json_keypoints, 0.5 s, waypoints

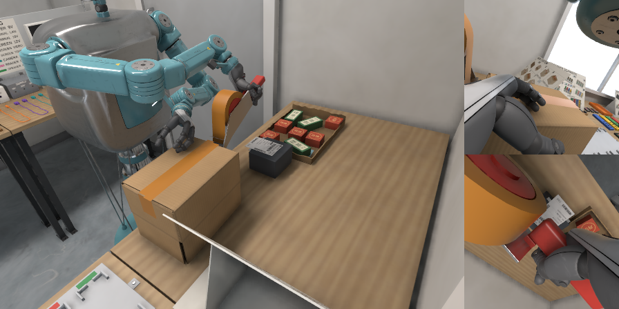R 577 102 273, 99 -7 -9, -8 17 -98, 0, tips 37 75 92, 19 31 100, 5 31 70. L 391 -177 207, -6 -94 -35, -98 11 -15, 62, tips 15 -8 125, 21 -85 125, 4 -86 125. Base. Camera 905 -694 645, -42 71 -57, 88 47 -6
{"right": {"points": [457.5, 109.4, 284.3, 577.5, 99.8, 283.0, 575.9, 103.2, 263.4], "thumb": [37.3, 74.7, 91.6], "index": [19.5, 31.3, 100.3], "middle": [5.4, 31.2, 69.9]}, "left": {"points": [397.6, -64.9, 248.9, 350.5, -172.6, 201.2, 431.4, -181.9, 213.3], "thumb": [15.0, -8.2, 124.5], "index": [21.2, -85.4, 125.5], "middle": [4.3, -85.7, 125.4]}, "base": [0.0, 0.0, 0.000]}

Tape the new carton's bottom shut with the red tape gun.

{"right": {"points": [457.1, 98.9, 288.0, 577.1, 88.9, 285.1, 575.1, 90.8, 265.3], "thumb": [33.3, 85.8, 78.6], "index": [18.6, 26.0, 96.1], "middle": [5.1, 33.0, 70.7]}, "left": {"points": [397.9, -65.2, 245.6, 350.3, -172.6, 197.7, 431.6, -181.9, 208.8], "thumb": [14.7, -7.8, 124.5], "index": [21.2, -85.7, 125.5], "middle": [2.6, -85.0, 126.0]}, "base": [0.3, -0.6, 0.000]}
